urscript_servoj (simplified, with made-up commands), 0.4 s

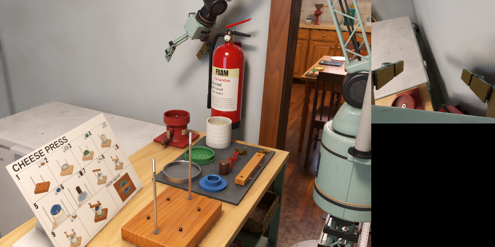R joints -7 19 117 -55 18 -98, 829 7 1207, 57 -19 -80, -41 -91 -8, 176. Torso joints 155. Base. Camera -56 1528 1582, 46 -81 -38, -87 -50 1
servoj([-0.1150, 0.3272, 2.0412, -0.9643, 0.3117, -1.7104])
rq_move(0)
set_torso([0.155])
set_base([0.000, 0.000, 0.0000])

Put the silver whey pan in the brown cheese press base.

servoj([-0.1158, 0.3271, 2.0413, -0.9652, 0.3124, -1.7091])
set_base([0.000, -0.002, 0.0169])
